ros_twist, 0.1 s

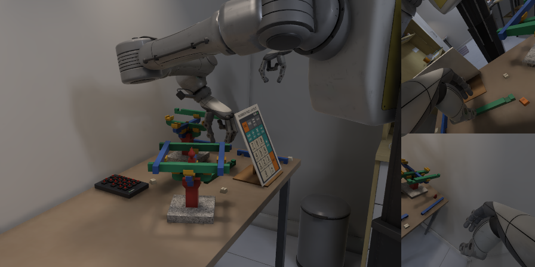R 746 -314 1042, 0 0 -100, 83 56 0, 36, tips 14 25 134, 26 77 135, 7 77 135, -11 43 71. L 550 72 896, 1 -3 -100, 80 60 0, 29, tips 15 -28 135, 25 -73 136, 7 -74 136, -11 -43 71. Base. Camera -464 739 1288, 83 -48 -29, -51 -86 0

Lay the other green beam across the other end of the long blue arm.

right_twist: {linear: {x: 0.000, y: 0.000, z: 0.000}, angular: {x: 0.00, y: 0.00, z: 0.00}}
right_gripper: {position: 0.036}
right_thumb: {thumb_x: 0.000, thumb_y: 0.000, thumb_z: 0.000}
right_index: {index_x: 0.000, index_y: 0.000, index_z: 0.000}
right_middle: {middle_x: 0.000, middle_y: 0.000, middle_z: 0.000}
right_ring: {ring_x: 0.000, ring_y: 0.000, ring_z: 0.000}
left_twist: {linear: {x: -0.053, y: 0.067, z: -0.171}, angular: {x: 0.08, y: 0.02, z: -0.51}}
left_gripper: {position: 0.029}
left_thumb: {thumb_x: 0.000, thumb_y: 0.000, thumb_z: 0.000}
left_index: {index_x: 0.000, index_y: 0.000, index_z: 0.000}
left_middle: {middle_x: 0.000, middle_y: 0.000, middle_z: 0.000}
left_ring: {ring_x: 0.000, ring_y: 0.000, ring_z: 0.000}
cmd_vel: {linear: {x: 0.000, y: 0.000}, angular: {z: 0.00}}
